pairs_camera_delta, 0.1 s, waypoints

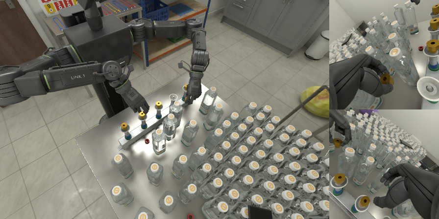R -100 -9 700, 7 48 88, 75 56 -36, 36, tips 13 15 105, 20 63 105, 5 63 105, -8 34 56, -18 33 50. L 114 -51 810, -16 56 81, 1 -82 57, 20, tips 13 -23 104, 20 -55 105, 5 -55 105, -8 -34 50, -18 -34 45. Base. Camera 823, 3 -57 -82

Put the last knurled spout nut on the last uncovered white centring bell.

R: position x=+0 y=+0 z=+0 grip=+1 thumb thumb_x=+0 thumb_y=+0 thumb_z=-1 index index_x=+0 index_y=+1 index_z=+0 middle middle_x=+0 middle_y=+0 middle_z=+0 ring ring_x=+0 ring_y=+0 ring_z=-1 little little_x=-1 little_y=+1 little_z=-1 | L: position x=-20 y=-31 z=-18 rotation rx=+0.2 ry=-2.9 rz=-4.0 grip=-15 thumb thumb_x=+2 thumb_y=-17 thumb_z=-5 index index_x=-1 index_y=+8 index_z=-2 middle middle_x=+0 middle_y=+9 middle_z=-3 ring ring_x=+0 ring_y=+0 ring_z=+0 little little_x=+0 little_y=+0 little_z=+1 | base forward=+0 left=+1 turn_left=+0.0
